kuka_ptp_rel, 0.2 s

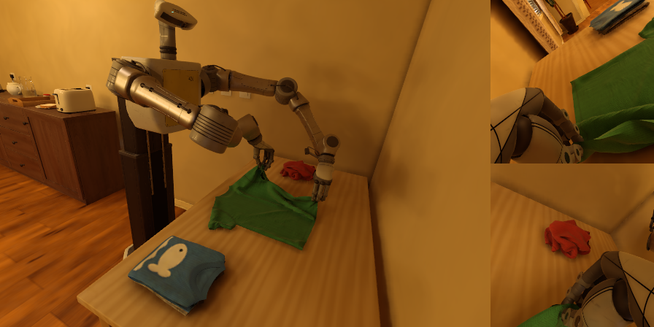R joints 76 26 -95 121 32 -57 69, 453 143 896, 0 -1 -100, 51 86 -1, 0, tips 19 50 131, 24 64 135, 6 61 134, -11 58 132. L joints 84 36 -128 60 7 37 76, 722 111 838, 0 -2 -100, -17 99 -3, 0, tips 19 -50 131, 25 -64 136, 7 -59 134, -11 -56 131. Torso joints 743. Base. Camera 777 -768 1313, -37 84 -39, 90 43 8

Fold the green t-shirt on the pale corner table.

R: PTP_REL {A1 -0.39, A2 -2.93, A3 -0.67, A4 -3.53, A5 -0.48, A6 1.11, A7 0.25}
L: PTP_REL {A1 -1.24, A2 0.20, A3 0.13, A4 -1.19, A5 0.18, A6 0.72, A7 -1.17}
